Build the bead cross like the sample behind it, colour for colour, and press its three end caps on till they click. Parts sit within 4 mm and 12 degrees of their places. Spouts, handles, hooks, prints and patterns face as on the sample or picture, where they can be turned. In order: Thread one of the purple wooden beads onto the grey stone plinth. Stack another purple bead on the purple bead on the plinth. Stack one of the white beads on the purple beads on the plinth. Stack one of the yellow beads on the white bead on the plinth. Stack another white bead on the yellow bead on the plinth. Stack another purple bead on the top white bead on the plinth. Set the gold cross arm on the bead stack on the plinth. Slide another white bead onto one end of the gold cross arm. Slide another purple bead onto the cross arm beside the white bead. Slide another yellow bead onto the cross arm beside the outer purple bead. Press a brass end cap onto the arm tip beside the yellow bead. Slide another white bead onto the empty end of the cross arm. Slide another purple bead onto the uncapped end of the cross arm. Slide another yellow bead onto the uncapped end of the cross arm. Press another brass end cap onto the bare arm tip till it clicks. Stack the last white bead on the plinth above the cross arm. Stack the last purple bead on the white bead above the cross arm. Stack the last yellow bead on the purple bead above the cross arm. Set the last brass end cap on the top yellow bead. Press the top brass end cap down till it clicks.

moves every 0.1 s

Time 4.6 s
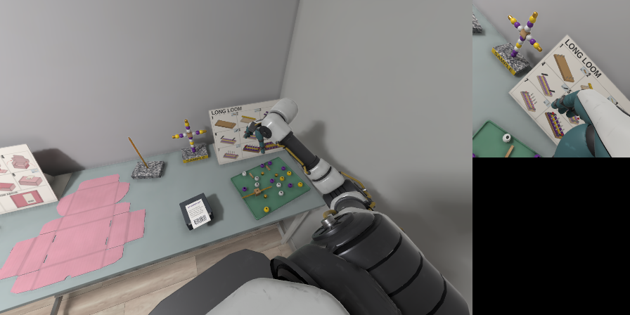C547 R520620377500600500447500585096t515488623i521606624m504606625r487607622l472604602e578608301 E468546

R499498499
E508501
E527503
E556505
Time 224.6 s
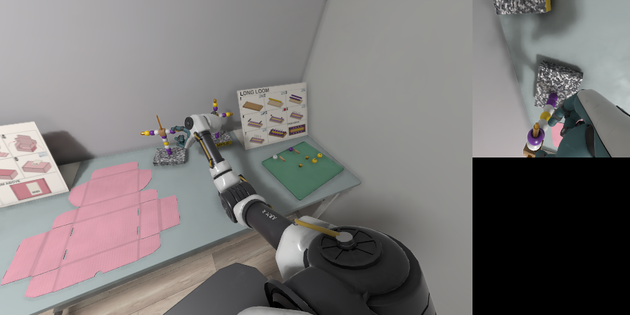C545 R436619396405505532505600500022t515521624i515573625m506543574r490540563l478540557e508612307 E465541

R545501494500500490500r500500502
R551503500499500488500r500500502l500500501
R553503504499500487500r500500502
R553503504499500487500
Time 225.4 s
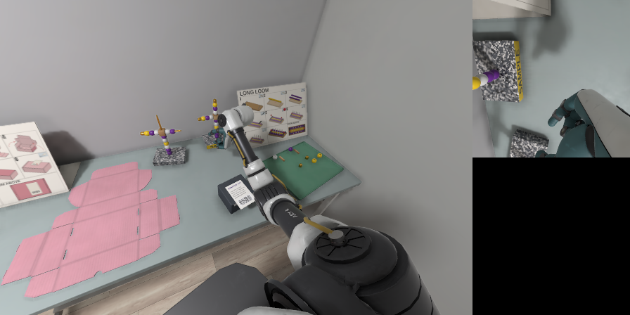C545 R477623397413537533539592499023t515520624i516573625m506544574r490540566l479539559e534615311 E465541

R553502500499501487500
R552502500499500487500
R552503500499500486500
R552503500500500486500
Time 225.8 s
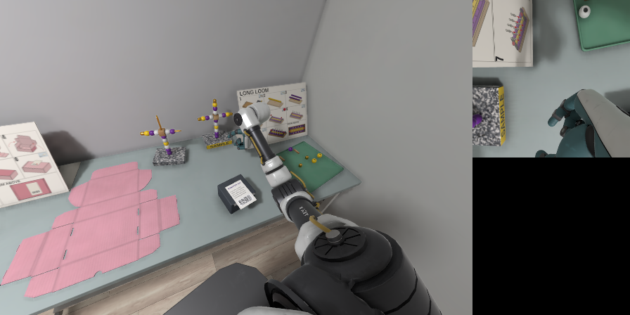C545 R504626398424556533558581497023t515520624i516573625m506544574r490540566l479539560e548612312 E465541

R552504499500500486500
R552504499499501487500
R552504498499501487500
R552504498499500486500
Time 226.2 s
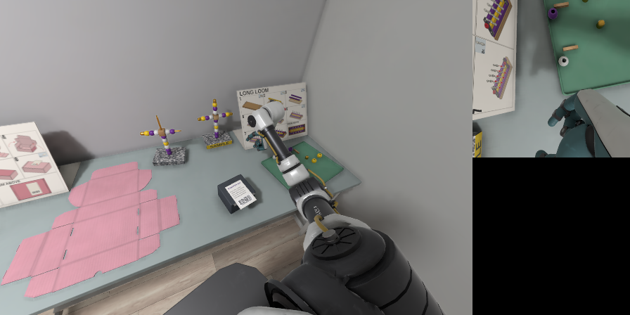C545 R527629398437570532573568496023t515520624i516573625m506544574r490540566l479539560e561609311 E465541

R552504498499500486500
R552505498500500486500
R552506498500500486500
R552506498499501487500
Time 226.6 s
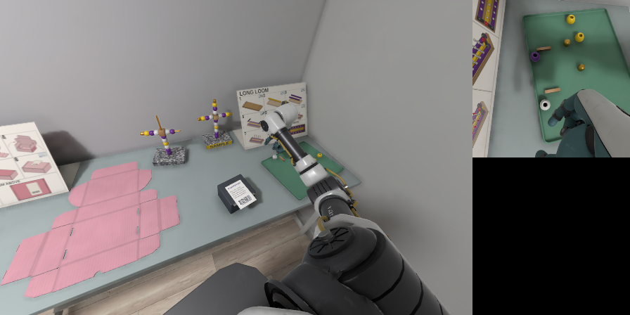C545 R550633398452582531586551496023t515520624i516573625m506544574r490540566l479539560e573604308 E465541

R551506498499501487500
R551507498500501486500
R551508498500500486500
R550509498499500487500
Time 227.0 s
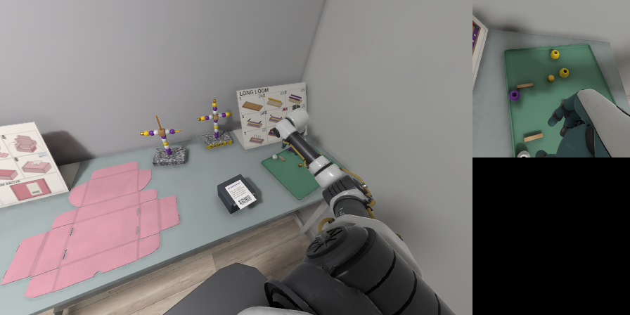C545 R571636398468589531593536494023t515520624i516573625m506544574r490540566l479539560e582599305 E465541

R550509498499501487500
R551511497500501486500
R550513498500500486500
R549515498500500486500
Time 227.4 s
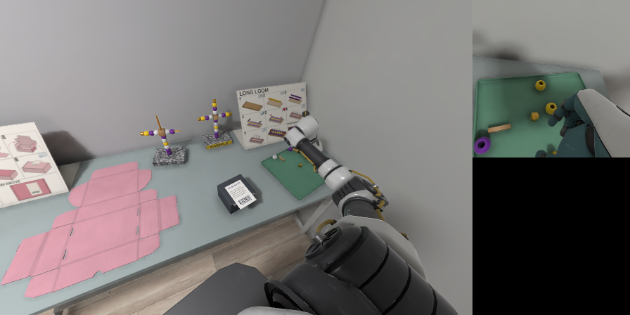C545 R596643398488595530599514494023t515520624i516573625m506544574r490540566l479539560e586598303 E465541

R542517498500501488500
R530520498500501491500
R517521499500500494500
R505520499
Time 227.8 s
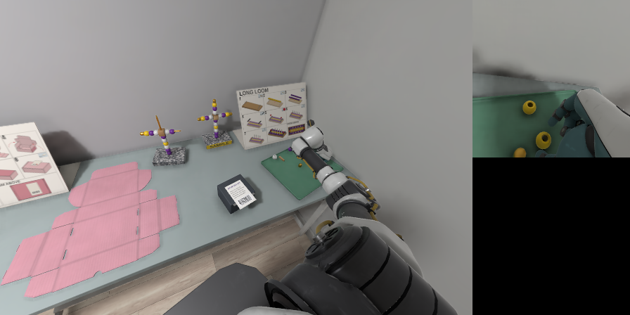C545 R611652398501596529600501494023t515520624i516573625m506544574r490540566l479539560e582602303 E465541

R499514498
R498505498
hold
hold
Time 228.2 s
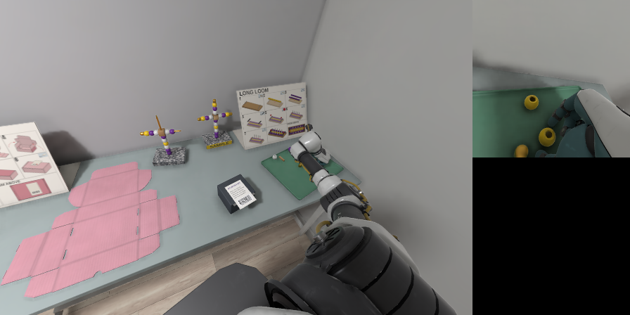C545 R611656398502596529600500494023t515520624i516573625m506544574r490540566l479539560e580605303 E465541

R500497499t500504500i500496500
R500496500
hold
Rt500503500i500496500
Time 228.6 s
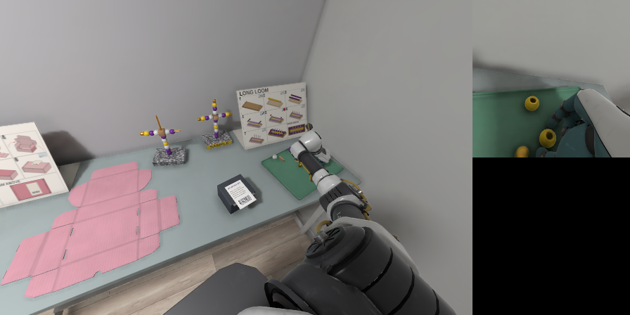C545 R611656398502596529600500494017t515524624i516569625m506544574r490540566l479539560e579604303 E465541

Rt500503500i500496500
Ri499496500
Rt499503500i499497500
R499496498t500501500i500498500
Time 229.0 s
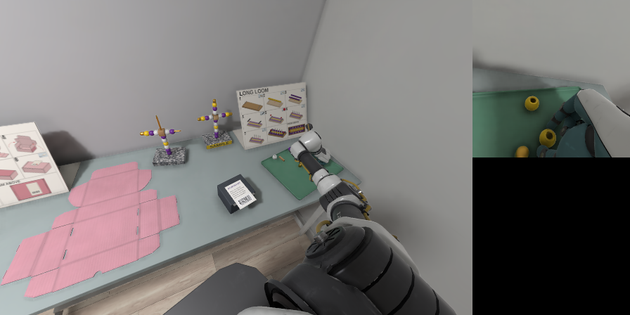C545 R611656398502596529600500494013t515527624i515566625m506544574r490540566l479539560e579604303 E465541

R499487498t501512497i502488496m500500498r500500498l500501499
R496476498500500501500t500502500i500496499m500500499r499500500l500501500
R481472497500499506500t501510497i501490497m500500498r500500498l500500498
R465473497501498510500t502518495i503483495m500500497r500500497l500500497
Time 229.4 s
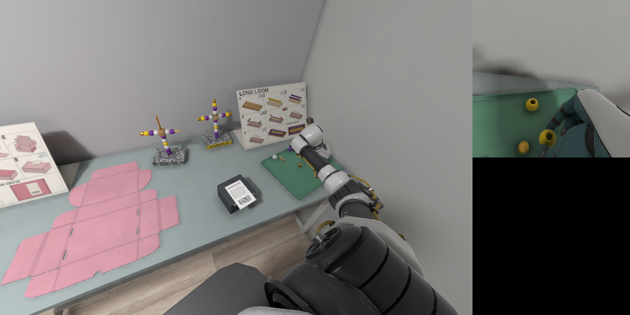C545 R605647398496595530600505494009t515529624i515563625m506544573r490540565l479539558e584600302 E465541

R456476498501498513500t502522493i503480493
R451480499500497515500t502520494m500500497r500500497l501501497
R449483499500497515500t501517495i502483494m500500497r500500497
R448485499500497515500t501514496i502486496m500500497l501501498
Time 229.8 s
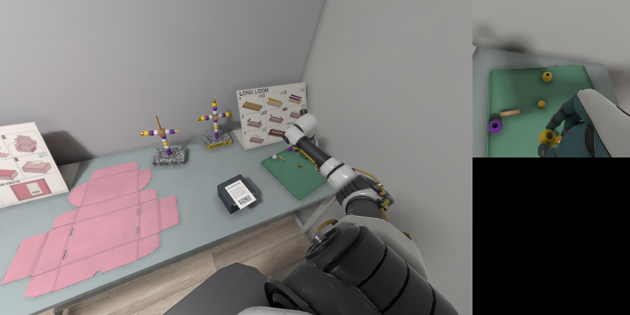C545 R584639398476592530597525498008t515530624i515562625m506544569r490540561l479540555e588596303 E465541

R449486499501497515500t501510497i502490497m500500497r500500497l500500498
R448487499501497515500t501508498i501492498m500500497l500500498
R448488499501497515500t501505499i501494499m500500497r500501498l500500498
R447489500501497515500t500504499i500496499m500501498l500501499
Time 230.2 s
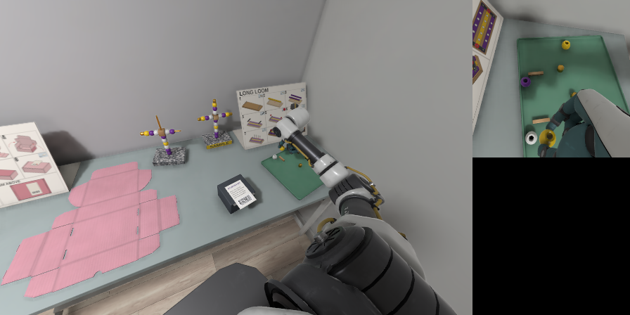C545 R561634398455584530589546503009t515529624i515563625m506544565r490541558l479540552e584597305 E465541

R448490499500497515500t500502499i500497499m500501500r499502500l500501500
R447491499500497515500t500502500i500498499m500500502r499501501l500500502
R448491499501497515500t500501500i500499500m500499504r500500503l500499503
R449492499501497515500t501505499i501496499
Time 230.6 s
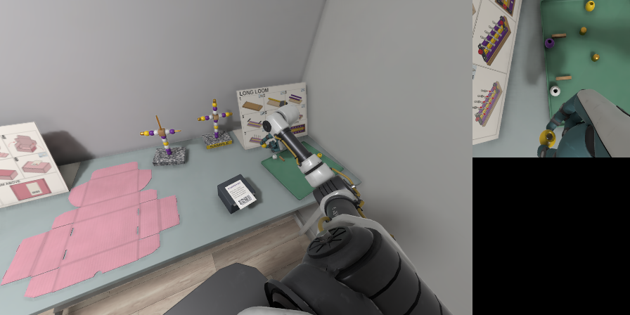C545 R538631398437572528576564507011t515528624i515564625m506544567r490541560l478540554e576603308 E465541

R448492499501497515500t501507498i501493498m500500501r500500501l501500500
R448492500501497514500t501506499i501494499m500501498r500501498
R448492500501497514500i500494499l500501498
R448493499501497515500t500507499i501492498m500500498r500501498
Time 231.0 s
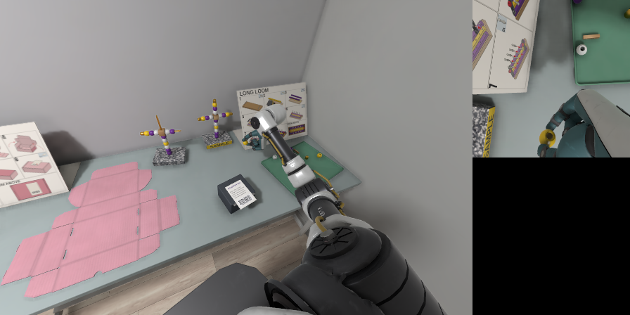C545 R514627398422556526560579510010t515529624i515563626m507544566r490542559l478541553e564609310 E465541

R447493499501497515500t500506499i501493498m500500498
R447493499501497515500t500504499i501495499m500500499
R448494499501497514500t500503499i500497499m500500501r500500501l501499501
R447494499501497514500i500498499m500500503r500499502
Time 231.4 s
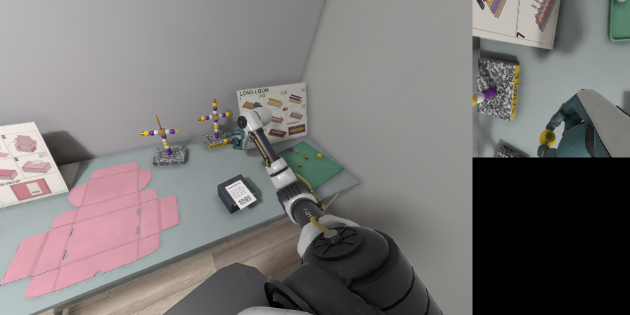C545 R491625398410538522541590514010t515528624i515563625m507544566r490542559l479541553e550613311 E465541

R447494499501498515500t500502500m500499504r500499503l501499502
R447494499501498515500i500498500m500500504r500499503l500499502
R447493499501497514500t501504499i501496499
R447493499501497514500t501505499i501495499m500501500r499500500
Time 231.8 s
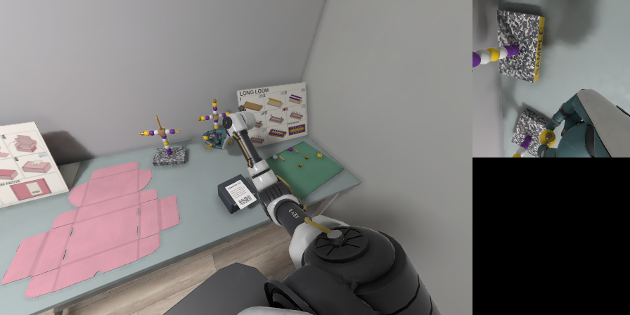C545 R471622398404520520523596515010t515528624i515564626m507544570r490541562l479540556e536615311 E465541

R449493499501498514500m500500499
R453493499501498513500t500503499i500496499
R464494499501498510500i500497500m500499500
R475496499501499507500m500500501r500500501
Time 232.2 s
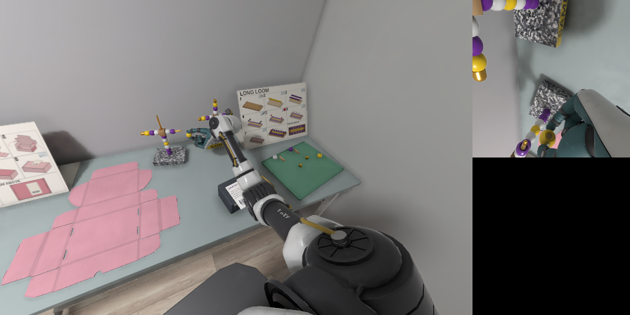C545 R450619398401500516503599517010t515528624i515564626m507544569r490541561l478539556e524614310 E465541

R488497499t500503500m500500502l501500501
R496497498500500501500t500502500
Ri500497499r500500501
Ri500498499m500500501l500500501
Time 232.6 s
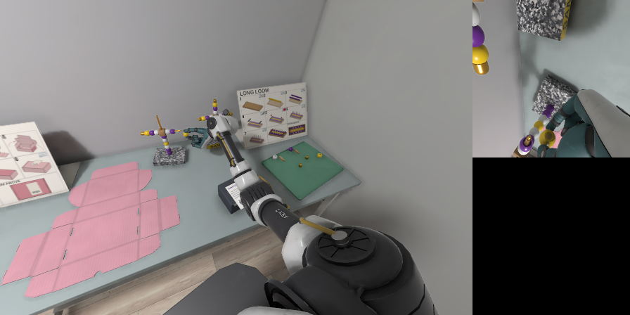C545 R447619398401498516501599517010t515528624i515563626m507544570r490541563l479539557e521614310 E465541

R500498500m499500501r500500501
R498497506t500501500m499500502r500499501l500500501
R496496512r500499501
R493496513m500500501r500500501
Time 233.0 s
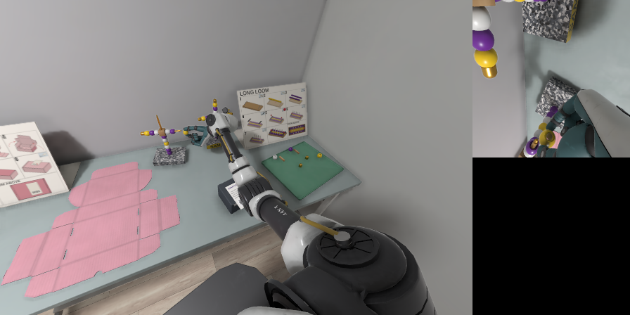C545 R446618402401498516501599517011t515528625i515564625m506544572r490540564l478539558e520611312 E465541

R491497509l501500501
R490497503r500500501
R489497498m500500501
R488497496
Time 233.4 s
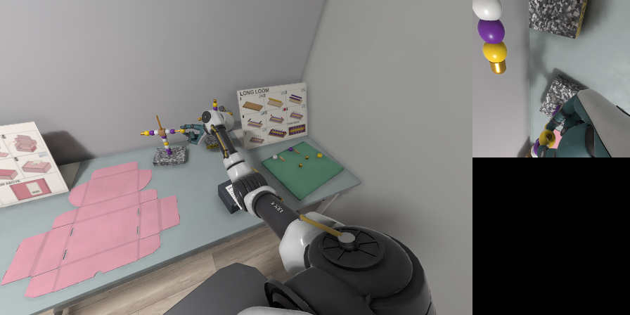C545 R442618403401498516501598517011t515527625i515564625m506543573r490540565l479539558e515608314 E465541

R488498496
R488499497
R488499497i500499500
R492498497
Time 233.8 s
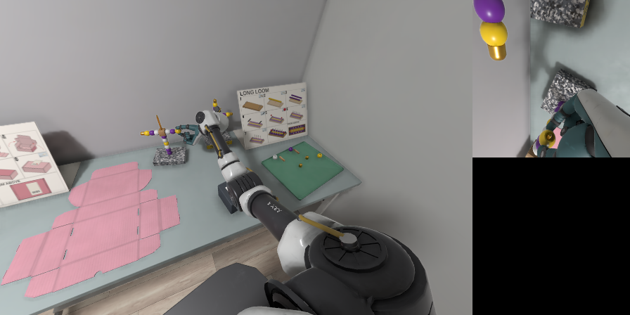C545 R437618402401498516501599517011t515528625i515564626m506543573r490540565l479539559e511606313 E465541

hold
hold
hold
R500498499
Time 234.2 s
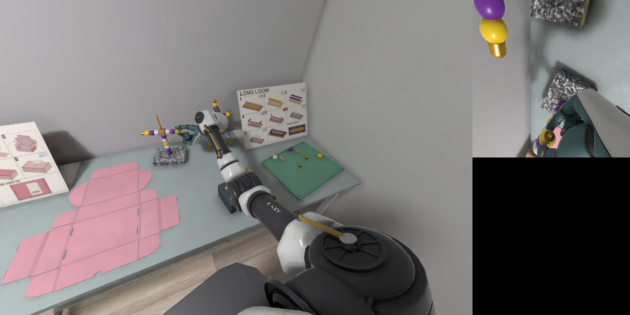C545 R437618402401498516501599517011t515528625i515564626m506543573r490540565l479539559e511606313 E465541

hold
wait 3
Rt500501500i500499500
Rt500499500i500501500
Rt500497500i500503500
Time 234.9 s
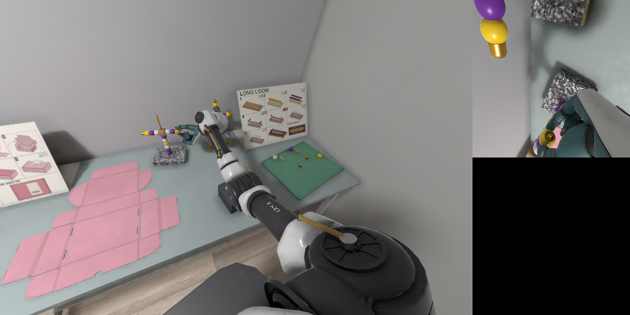C545 R437618403401498516501599517011t515528625i515565626m506543573r490540565l479539559e511606313 E465541

Rt500495500i500505500
Rt500495500i500506500
Rt500497500m500500501r500500501l500500501
hold
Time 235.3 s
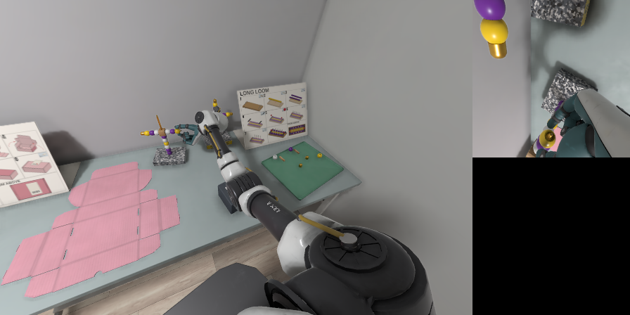C545 R437618403401498516501599517019t515523625i515570626m506544573r490540565l479539559e511606313 E465541

hold
hold
R500498498
R504499491
R510501482
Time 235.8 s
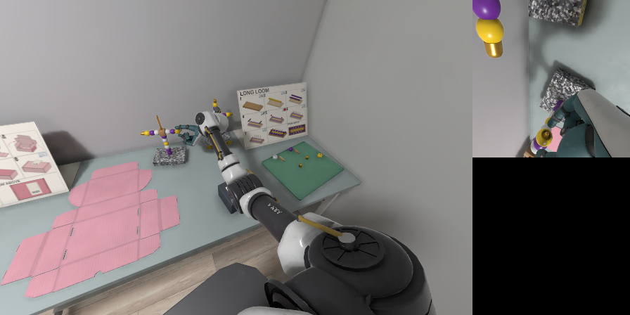C545 R438619400401498516501599517020t515522625i515571626m506544574r490540566l479539559e512608312 E465541

R523504482500501496500
R537505488500503492500
R547505496500504489500
R550505502500504487500
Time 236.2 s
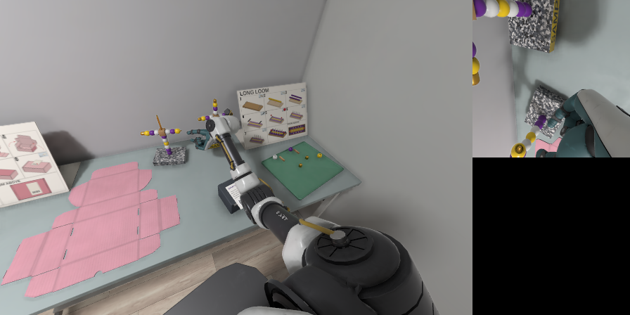C545 R455622397403511521514598517020t515522625i515571626m506544574r490540566l479539559e522616308 E465541

R552503505500504486500
R552503505500504486500
R552503504500504486500
R553503502500504485500
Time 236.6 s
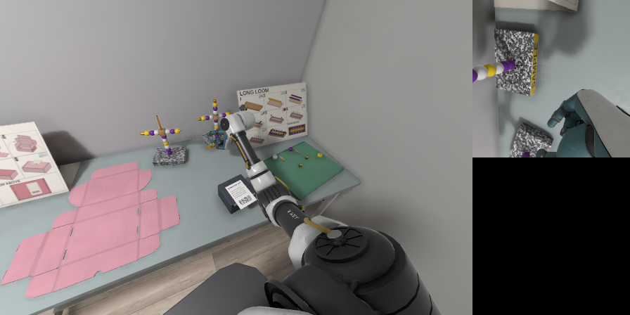C545 R478625400409531527536592515020t515522625i515571626m506544574r490540566l479539559e534616310 E465541

R553502502500505485500
R552503502500505486500
R551503501500504486500
R552503501500504485500
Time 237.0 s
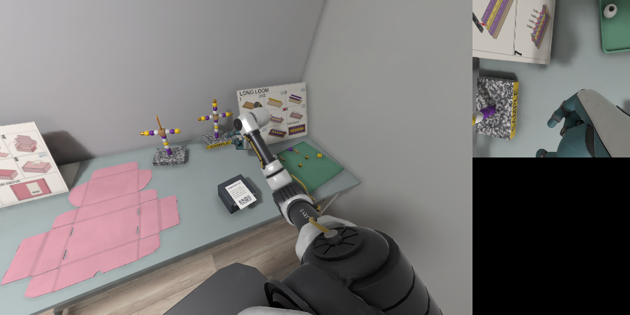C545 R501628401419550532556582512020t515522625i515571626m506544574r490540566l479539559e547614310 E465541

R552503501500505485500
R552503500500505486500
R551503499500505486500
R552503500500505486500
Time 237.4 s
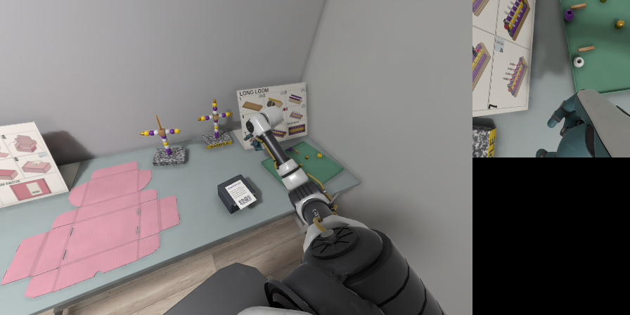C545 R524630402435565538573569507020t515522625i515571626m506544574r490540566l479539559e559611309 E465541

R550504500500504486500
R551505500499504485500
R551505499499505485500
R551505499500505485500
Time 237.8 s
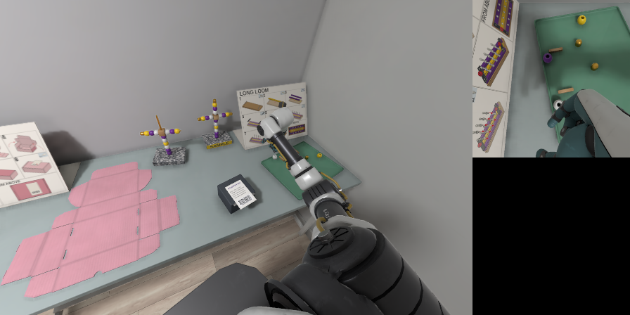C545 R547634403453578541586551501020t515522625i515571626m506544574r490540566l479539559e569608308 E465541

R551506499500505486500
R551507499500505486500
R550508499501505485500
R550509499500505485500
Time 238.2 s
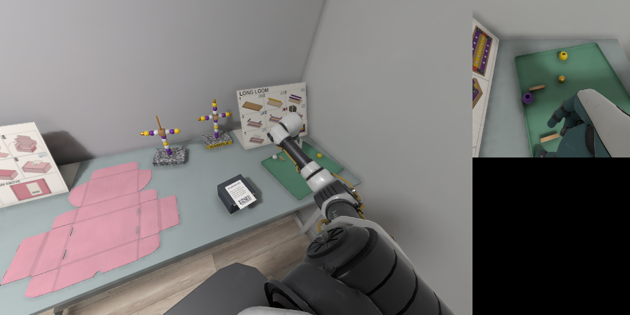C545 R570638403474586544595532495020t515522625i515571626m506544574r490540566l479539559e576605305 E465541

R549509500500505486500
R550511500500505486500
R549513500500505485500
R547515500500505485500
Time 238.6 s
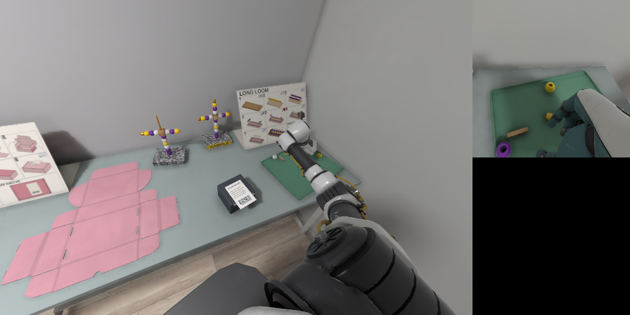C545 R593644404496590544599511488020t515522625i515571626m506544574r490540566l479539559e578605304 E465541

R538518499501504488500
R527521499501503491500
R514521499
R503519499
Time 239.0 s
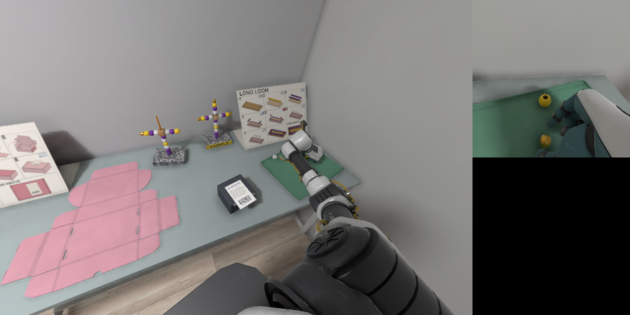C545 R604654404507589544599500485020t515522625i515571626m506544574r490540566l479539559e573608305 E465541

R500511499
R499504498500500499500
Rt501500500
hold
Rt500506500i500495500
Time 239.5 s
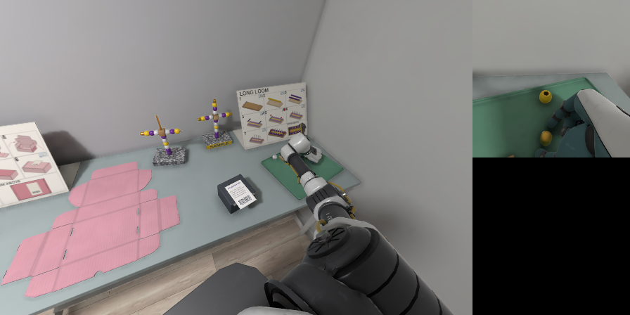C545 R604656404507589544599500485020t515522625i515571626m506544574r490540566l479539559e571609305 E465541

R499499500t500508500i500493500
R500499500t500506500
R500499500t500507499i500493499
Rt499507499
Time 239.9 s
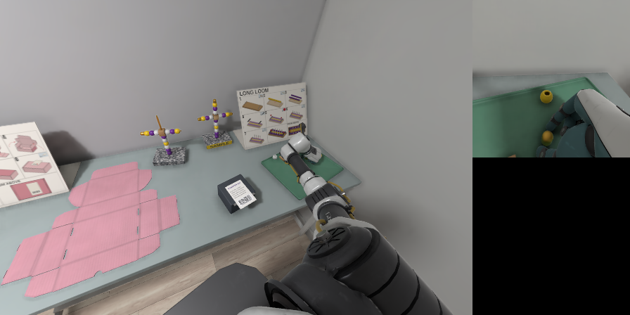C545 R604656405507589544599500485013t515526625i515565626m506544574r490540566l479539559e571609306 E465541

Ri500496500
Rt499503500i500499500
Rt500505499i501496499m500500499
R500498498t500510497i501491497m500500497r500500497l500500498
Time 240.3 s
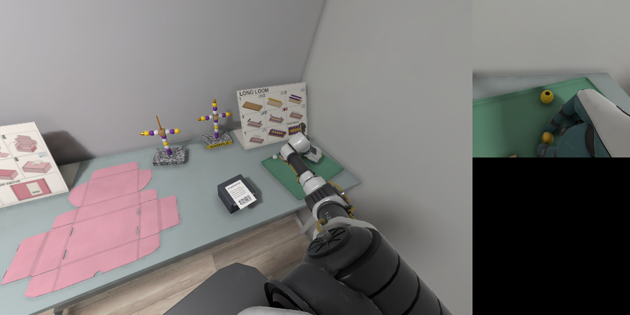C545 R604656405507589544599500485008t515530625i515561626m506544574r490540566l479539559e571609306 E465541

R499490497t501513496i502488496l501500497
R498478497500500501500t500511497i501491498m500500497r500500497
R485470497501499505500t501505499i501495499m500500497r500500497l501501497
R468469496501498510500t500504499m500500497r500500497
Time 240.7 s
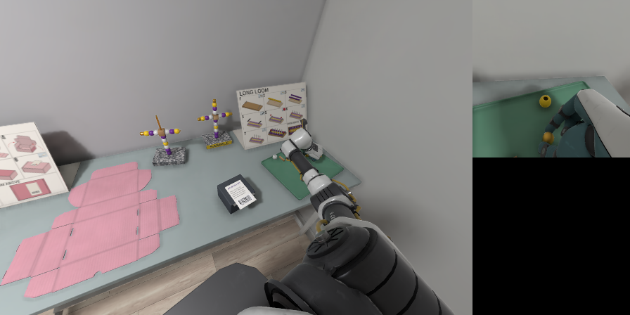C545 R601649404504589545599503485005t515532624i516559625m506544570r490540562l479539556e575607304 E465541

R455473496502497514500m500500497l500500498
R450478497502496515500t501506499m500500497r500501498l500501498
R448482497501496516500t501507498i501493498m500500497
R447483497501496516500t501508498i501492498r500501498
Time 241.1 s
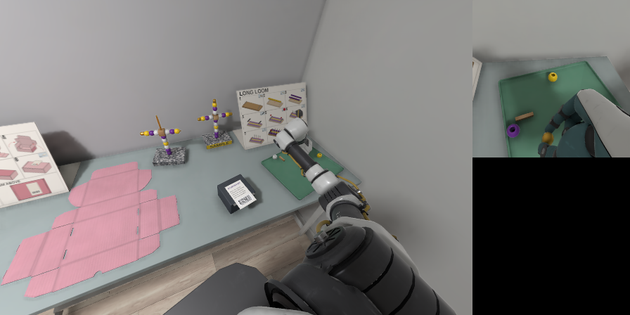C545 R580640403483587547597524490005t515531624i516559625m506544567r490541559l479541554e579604304 E465541

R447485497501496516500t501509498m500500498r500501498l500501499
R446487497501496517500i501491497m500501498l500501498
R446487498502496516500t501507498i501493497r500501498
R446488498502496516500t501505499i501495498r500501499
